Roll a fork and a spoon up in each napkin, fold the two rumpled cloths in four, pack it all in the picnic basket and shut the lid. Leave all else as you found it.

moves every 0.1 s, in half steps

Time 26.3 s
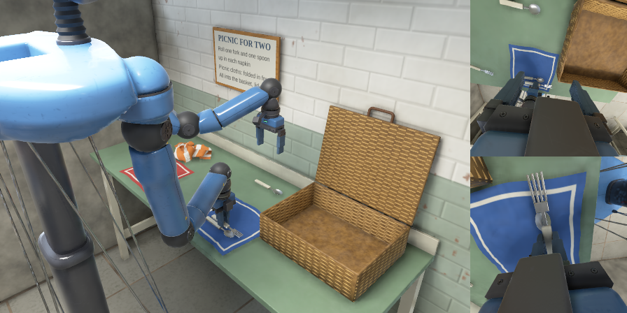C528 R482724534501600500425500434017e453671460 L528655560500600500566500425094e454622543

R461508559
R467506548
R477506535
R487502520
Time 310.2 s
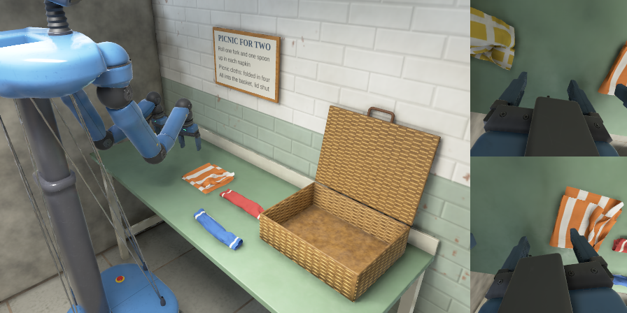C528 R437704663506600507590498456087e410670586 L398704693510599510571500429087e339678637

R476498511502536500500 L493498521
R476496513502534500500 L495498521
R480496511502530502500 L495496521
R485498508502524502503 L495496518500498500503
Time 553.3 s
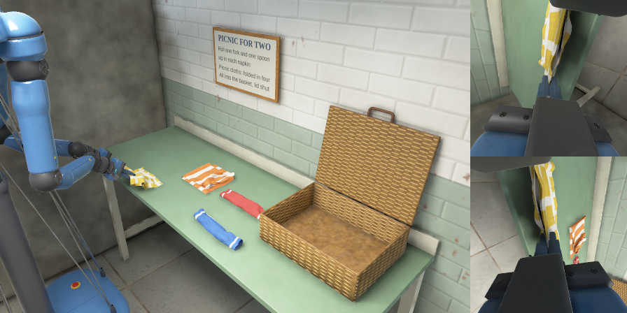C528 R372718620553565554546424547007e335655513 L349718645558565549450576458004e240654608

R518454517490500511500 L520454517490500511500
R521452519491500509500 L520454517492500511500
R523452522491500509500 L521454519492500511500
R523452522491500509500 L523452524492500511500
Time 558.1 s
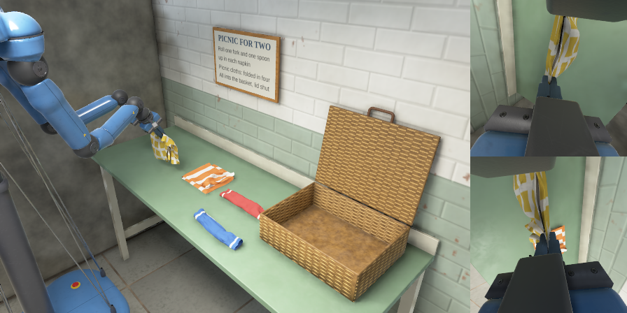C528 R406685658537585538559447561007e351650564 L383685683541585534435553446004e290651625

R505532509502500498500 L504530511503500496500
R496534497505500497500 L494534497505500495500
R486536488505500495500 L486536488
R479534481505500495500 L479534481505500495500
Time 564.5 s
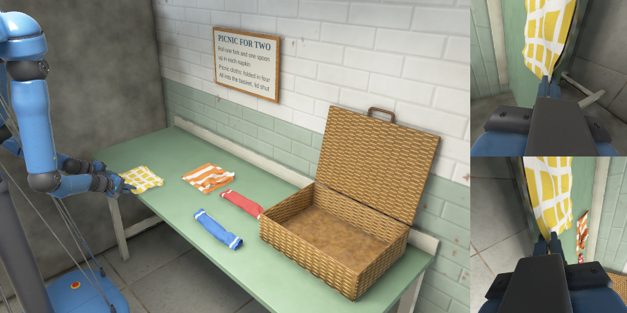C528 R373732612558556559539417541012e335654511 L342732645563557553456582464004e240654609

R500500500502500500497
hold
R500500498500500500497
hold
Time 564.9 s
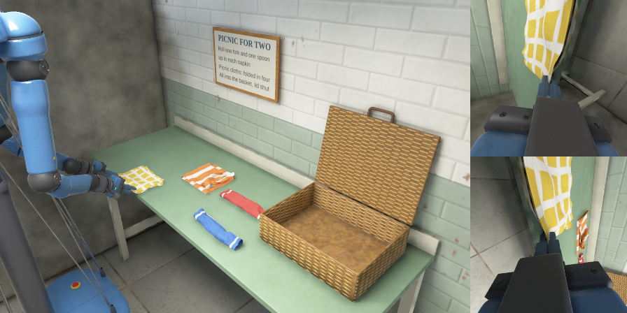C528 R373732612558556559539417540007e335654511 L342732645563557553456582464004e240654609

hold
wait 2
R498496502
R495494503
R493492505
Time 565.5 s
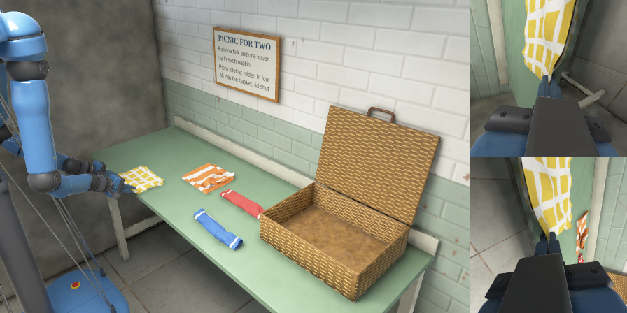C528 R373731612558556559539417540007e335654511 L342732645563557553456582464004e240654609

R493492509
R490494513
R487494516
R486496516
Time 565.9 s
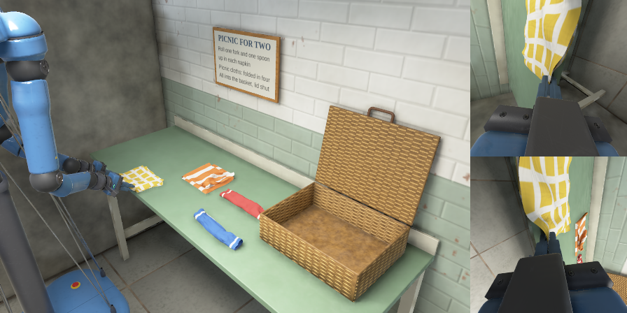C528 R371730615558556559539417540007e336654512 L342732645563557553456582464004e240654609

R483500518
R483502518
R486500516
R488498512
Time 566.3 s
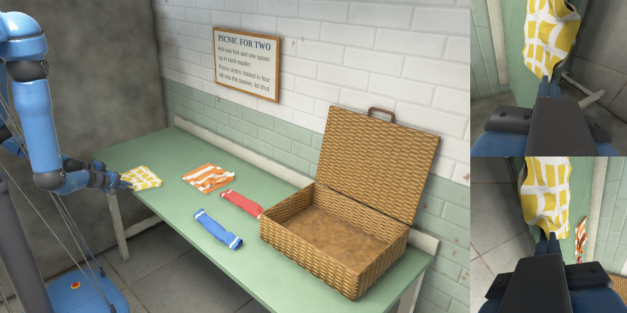C528 R367730618558556559539417540007e337655515 L342732645563557553456582464004e240654609

R491500509
hold
hold
hold
R500498500
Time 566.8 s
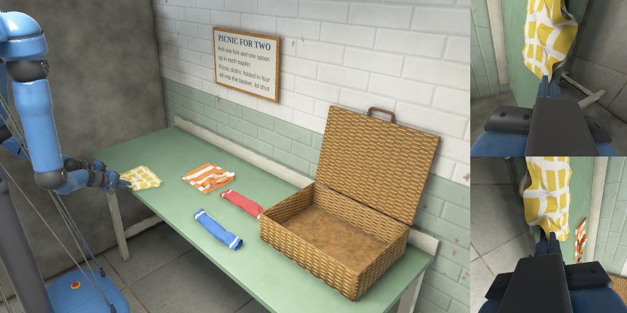C528 R366730619558556559539417540007e338655517 L342732645563557553456582464004e240654609

R502492500
R504484499
R506476499
R508472497
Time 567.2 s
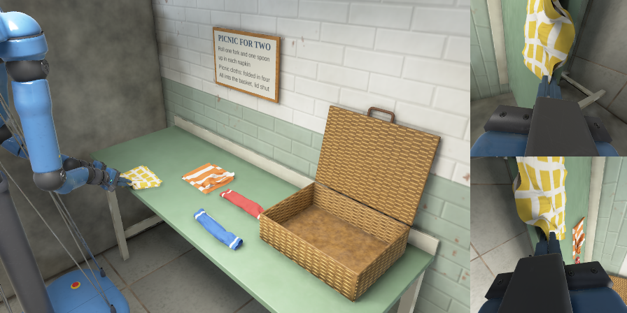C528 R367726619558556559539417540007e337655515 L342733645563557553456582464004e240654609

R508470497
R506468501
R504468503
R503468505498500500500
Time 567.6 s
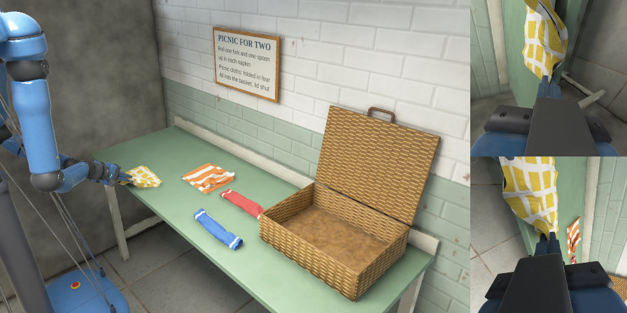C528 R368720619557556559539417540007e337654511 L342732645563557553456582464004e240654609

R503468507498500502500
R501468508498500502500
R501474506498500502500
R501482504
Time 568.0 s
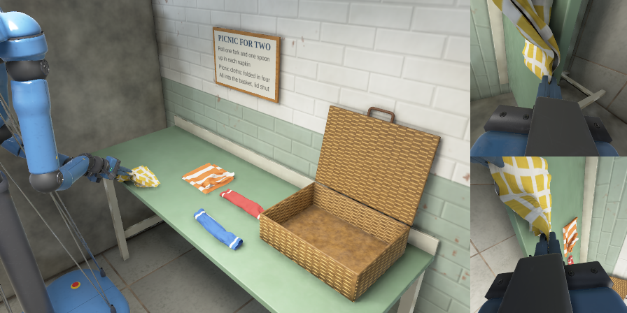C528 R369714621557558558540419542007e337654511 L342732645563557553456582464004e240654609

hold
hold
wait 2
L500498500
R502500498 L500496502
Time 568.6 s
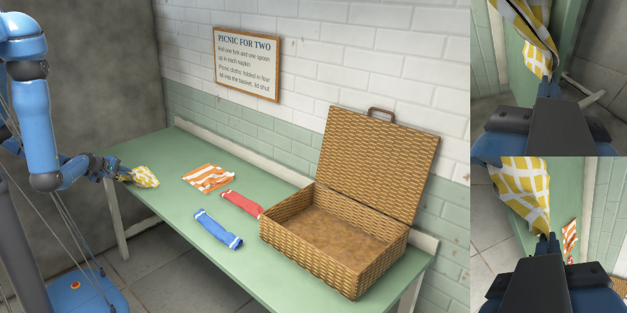C528 R369713621557558558540419542007e337654511 L342732645563557553456582464004e240654609

R503500496 L500490502500500498500
R503500494500502502500 L500486502
R507498493 L502478502500498500500
R509496491500500502500 L503470505500498502500
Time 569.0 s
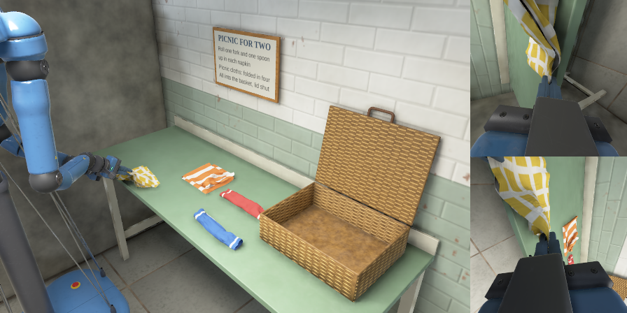C528 R369713620557559558541419542007e336654510 L342730645564556553457583464004e238653608

R512494490497500504500 L505462507497500504500
R516492490497500504500 L507456509497500504500
R518492488497500504500 L509452507495500503500
R518490488495500503500 L509450507495500505500
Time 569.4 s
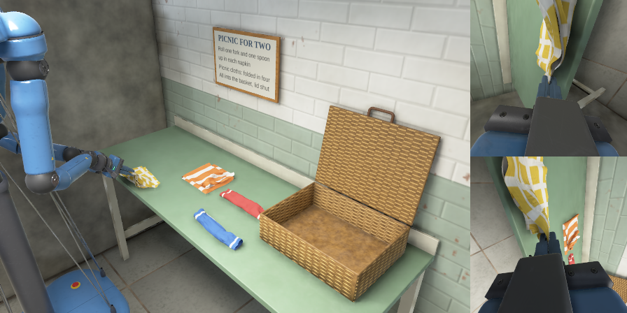C528 R373711618555562556544421544007e334653508 L344720647562560551454580461004e235652607

R517484492495500503500 L511450510495500505500
R519478497495500503500 L512450512495500505500
R520472501495500503500 L514448514495500505500
R519462507495500505500 L518446517497500506500
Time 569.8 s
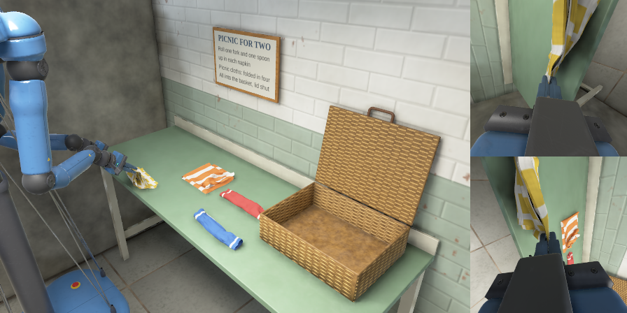C528 R377708616553565554545424546007e332653508 L346710649559564549451577459004e236652605

R520454513495500505500 L520446517497500506500
R522450517495500505500 L519444519495500505500
R521448519495500503500 L519444519495500505500
R521446519495502503500 L519446519495500505500
